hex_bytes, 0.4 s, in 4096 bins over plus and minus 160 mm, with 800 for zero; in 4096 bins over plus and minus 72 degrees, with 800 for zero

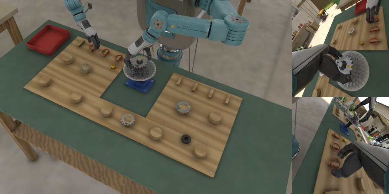R -265 922 1074, 1 100 -1, 61 -1 -79, 51, tips 15 14 124, 24 80 126, 6 80 126. L -14 816 840, 13 99 7, 94 -14 30, 74, tips 15 -2 124, 24 -91 126, 6 -92 125. Base. Camera 960, 1 79 62, 100 -2 0

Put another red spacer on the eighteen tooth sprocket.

8008008338008008007838008008008008008008008008008027EE8258018027F1611800800800800800800800800800800800800
